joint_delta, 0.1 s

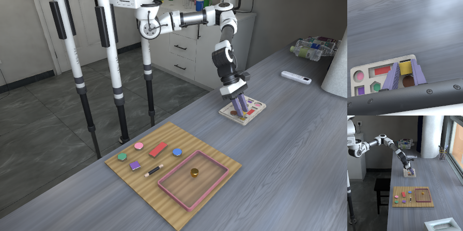R joints -33 99 99 115 119 64 -72, 768 -218 825, 52 -18 -83, -33 -94 0, 27. Torso joints 554. Base. Camera 838 -1024 1362, -34 73 -59, 91 42 0

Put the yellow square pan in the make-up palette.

R501498502497501498502494 B500500500
